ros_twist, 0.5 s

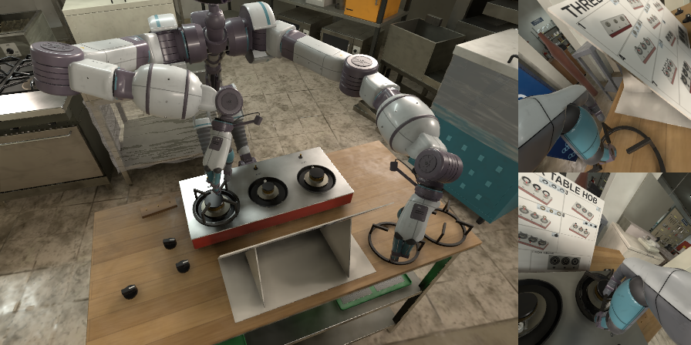R 678 -144 132, 3 -2 -100, 73 -68 4, 24, tips 22 28 153, 22 89 155, 9 56 79. L 1023 270 61, 0 0 -100, -70 71 0, 37, tips 22 -19 153, 21 -97 154, 8 -54 93. Base. Camera 1336 -237 817, -68 22 -70, 33 94 -2

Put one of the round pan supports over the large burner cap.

right_twist: {linear: {x: 0.000, y: 0.000, z: -0.007}, angular: {x: 0.00, y: 0.00, z: 0.00}}
right_gripper: {position: 0.008}
right_thumb: {thumb_x: 0.000, thumb_y: 0.000, thumb_z: 0.000}
right_index: {index_x: 0.000, index_y: 0.000, index_z: 0.000}
right_middle: {middle_x: 0.000, middle_y: 0.000, middle_z: 0.000}
left_twist: {linear: {x: -0.001, y: 0.000, z: -0.006}, angular: {x: 0.00, y: 0.00, z: 0.00}}
left_gripper: {position: 0.037}
left_thumb: {thumb_x: 0.000, thumb_y: 0.000, thumb_z: 0.000}
left_index: {index_x: 0.000, index_y: 0.000, index_z: 0.000}
left_middle: {middle_x: 0.000, middle_y: 0.000, middle_z: 0.000}
cmd_vel: {linear: {x: 0.000, y: 0.000}, angular: {z: 0.000}}
